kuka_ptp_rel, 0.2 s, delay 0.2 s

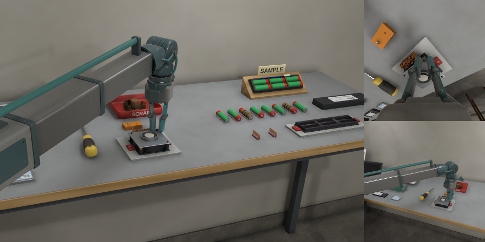R joints -39 94 205 205 0 -94 168, 722 550 849, 0 0 -100, 78 -63 0, 14. Torso joints 527. Camera 193 -714 1501, 39 82 -42, 91 -40 7

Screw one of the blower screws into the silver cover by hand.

PTP_REL {A1 -0.04, A2 0.48, A3 0.4, A4 0.4, A5 0.02, A6 -0.48, A7 -4.72}
GRIP(16.1)
